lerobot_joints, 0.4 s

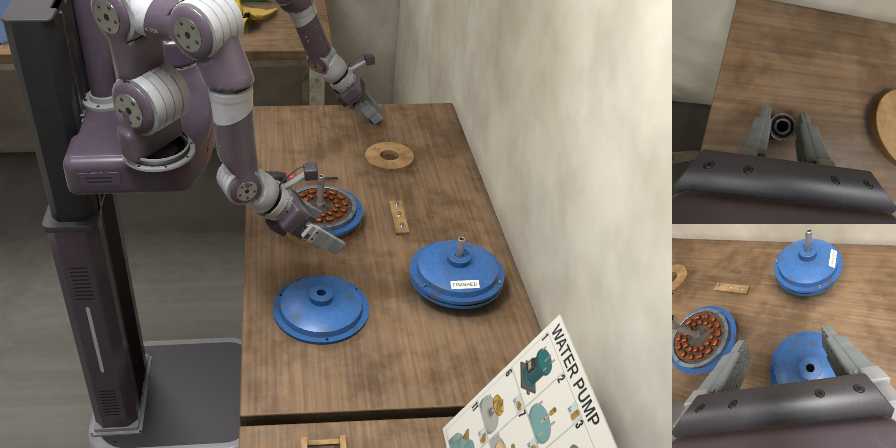R joints 37 -8 82 104 121 45 2, 358 -244 168, 67 25 -70, 35 -94 0, 94. L joints 38 64 41 51 108 28 35, 552 441 22, 67 -5 -74, -8 -100 0, 34. Torso joints 803. Base. Camera 261 -1403 1080, 8 79 -61, 100 -9 2
{"right_j1.pos": 37.2, "right_j2.pos": -8.2, "right_j3.pos": 82.4, "right_j4.pos": 103.8, "right_j5.pos": 121.1, "right_j6.pos": 44.8, "right_j7.pos": 2.1, "right_grip.pos": 100, "left_j1.pos": 37.7, "left_j2.pos": 64.3, "left_j3.pos": 40.6, "left_j4.pos": 50.6, "left_j5.pos": 108.3, "left_j6.pos": 28.3, "left_j7.pos": 35.3, "left_grip.pos": 36, "t1.pos": 803.2, "forward.pos": 0.0, "left.pos": 0.0, "turn_left.pos": 0.0}

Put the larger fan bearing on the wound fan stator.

{"right_j1.pos": 37.2, "right_j2.pos": -8.2, "right_j3.pos": 82.4, "right_j4.pos": 103.9, "right_j5.pos": 121.0, "right_j6.pos": 44.8, "right_j7.pos": 2.1, "right_grip.pos": 100, "left_j1.pos": 36.6, "left_j2.pos": 51.2, "left_j3.pos": 45.7, "left_j4.pos": 60.3, "left_j5.pos": 106.4, "left_j6.pos": 29.5, "left_j7.pos": 33.2, "left_grip.pos": 25, "t1.pos": 803.3, "forward.pos": 0.1, "left.pos": 0.0, "turn_left.pos": 0.0}
